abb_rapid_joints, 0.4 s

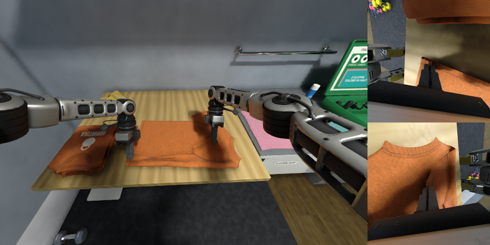R joints 78 7 -108 29 114 -97 -67, 497 -155 891, -49 3 -87, -87 4 50, 2. L joints 85 29 -117 68 113 -85 -59, 432 211 878, -47 2 -88, 88 -4 -47, 4. Torso joints 481. Base. Head -2 43. Camera 122 -3 1358, 73 -3 -69, -4 -100 0
T_ROB_R: MoveAbsJ [78.1,7.4,-108.4,29.0,113.9,-97.3,-67.1], vmax, fine, tool0;
T_ROB_R: g_MoveTo 2.4;
T_ROB_L: MoveAbsJ [84.6,28.6,-116.7,67.7,112.9,-84.5,-59.2], vmax, fine, tool0;
T_ROB_L: g_MoveTo 3.6;
Set_torso [480.6];
Set_base [0.0,0.0,0.0];
Set_head [-2.0,43.4];

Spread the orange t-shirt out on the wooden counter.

T_ROB_R: MoveAbsJ [78.5,8.0,-108.3,30.2,112.1,-93.3,-66.7], vmax, fine, tool0;
T_ROB_R: g_MoveTo 0.0;
T_ROB_L: MoveAbsJ [83.8,27.2,-116.4,64.6,113.6,-86.0,-60.8], vmax, fine, tool0;
T_ROB_L: g_MoveTo 0.0;
Set_base [-0.1,0.0,0.0];
